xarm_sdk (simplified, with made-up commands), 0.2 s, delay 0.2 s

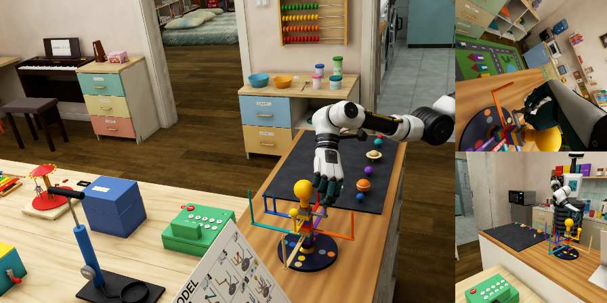R 663 -93 205, 31 2 -95, 19 98 8, 9, tips 15 33 124, 24 58 126, 6 57 125, -10 43 56, -22 41 51. Base. Camera 1084 793 894, -17 -87 -46, -96 25 -13
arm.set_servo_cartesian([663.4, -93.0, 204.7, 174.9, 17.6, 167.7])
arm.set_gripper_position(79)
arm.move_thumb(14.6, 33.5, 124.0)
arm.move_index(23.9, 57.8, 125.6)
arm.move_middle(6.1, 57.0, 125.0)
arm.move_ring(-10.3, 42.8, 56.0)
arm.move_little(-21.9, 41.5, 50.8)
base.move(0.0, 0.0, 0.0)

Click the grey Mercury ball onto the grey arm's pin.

arm.set_servo_cartesian([662.5, -91.4, 194.4, 175.8, 19.4, 168.0])
arm.set_gripper_position(0)
arm.move_thumb(17.7, 49.0, 118.9)
arm.move_index(21.3, 44.8, 120.5)
arm.move_middle(5.9, 51.6, 122.6)
arm.move_ring(-10.7, 42.3, 55.7)
arm.move_little(-21.5, 41.5, 50.7)
base.move(-0.1, 0.1, 0.0)
